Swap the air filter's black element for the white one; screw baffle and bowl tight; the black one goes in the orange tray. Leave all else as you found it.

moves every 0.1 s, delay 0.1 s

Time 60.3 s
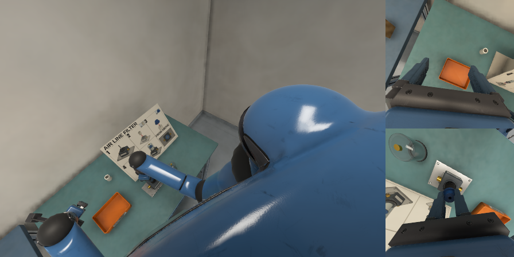C553 R442701313500600500517500401025e515652283 L379671262453587518536500593094e457654200

R498499500500446500500
R499499499500446500500
R499499499500446500500
R499499499500445500500
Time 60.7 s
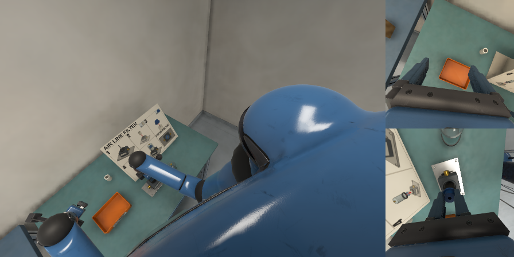C553 R442701313500600500584500445025e515652283 L379671262453587518536500593094e457654200

R499499499500446500500
R499499499500446500500
R499499499500446500500
R499499499500446500500
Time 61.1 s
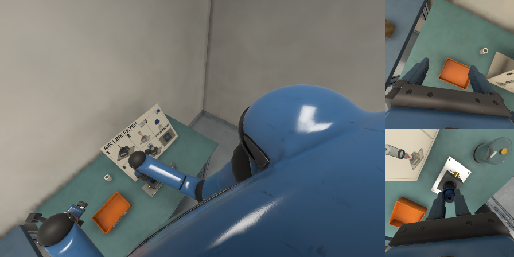C553 R442701313500600500597500525025e515652283 L379671262453587518536500593094e457654200

R499499499500449500510
R499499499500468500500
R500500499500488500500
hold
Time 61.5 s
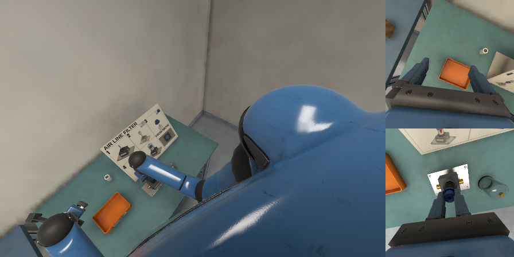C553 R442700313500600500559500581025e515652283 L379671262453587518536500593094e457654200

hold
R500499500
hold
hold
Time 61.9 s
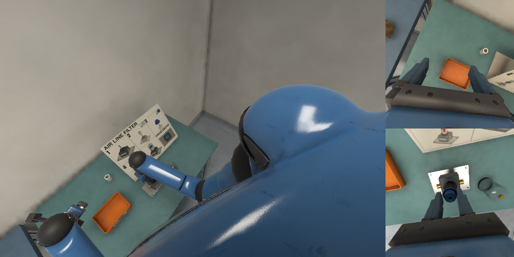C553 R442700313500600500557500582035e515652283 L379671262453587518536500593094e457654200

R500500500
hold
hold
R500500500500523500500
R500500500500547500500
